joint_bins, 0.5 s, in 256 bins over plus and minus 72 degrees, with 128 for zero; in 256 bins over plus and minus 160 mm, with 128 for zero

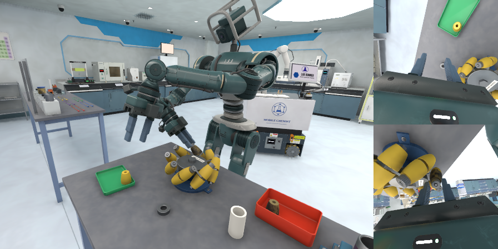R joints 56 -12 -55 50 -99 83 -78, 432 191 117, -39 59 -71, -83 -56 -2, 29. L joints 80 28 -69 55 -116 80 -48, 680 256 216, 35 2 -94, -90 -29 -34, 45. Torso joints 490. Base. Camera 826 762 424, -52 -80 -31, -84 54 3

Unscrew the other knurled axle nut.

127 127 130 127 127 129 234 68 128 128 128 128 128 128 128 105 128 128 128 128
